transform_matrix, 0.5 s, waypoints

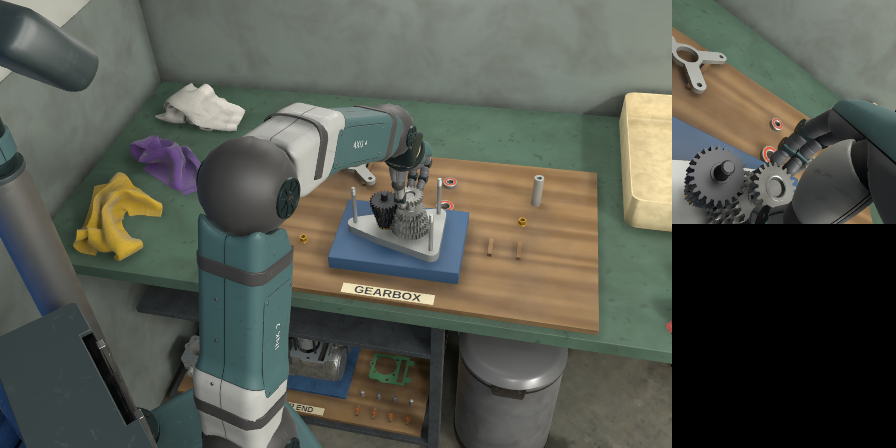R 515 271 139, -1 2 -100, 89 46 0, 38, tips 15 19 124, 23 72 125, 7 73 125. Base. Camera -69 -478 930, 37 64 -67, 83 -55 -7
matrix: -0.457 0.890 -0.008 0.515 0.889 0.457 0.023 0.271 0.024 0.003 -1.000 0.139; gripper: 0.038; thumb: 0.015 0.019 0.124; index: 0.023 0.072 0.125; middle: 0.007 0.073 0.125
base: 0.000 0.000 0.000

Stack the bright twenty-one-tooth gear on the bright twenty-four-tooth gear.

matrix: -0.495 0.869 0.005 0.515 0.869 0.495 -0.006 0.272 -0.008 0.001 -1.000 0.120; gripper: 0.024; thumb: 0.015 0.030 0.122; index: 0.023 0.068 0.124; middle: 0.007 0.067 0.124
base: 0.000 0.000 0.001
